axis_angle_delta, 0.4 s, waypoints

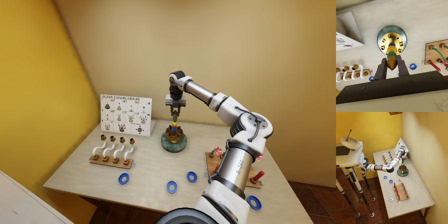R 762 189 1051, 0 0 -100, 26 -97 0, 27. Base. Camera 250 32 1482, 73 29 -62, 37 -93 0

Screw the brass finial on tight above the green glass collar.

position: 0.0 0.0 0.0; rotation: 0.00 0.00 -1.00 43.4; gripper: 0.0
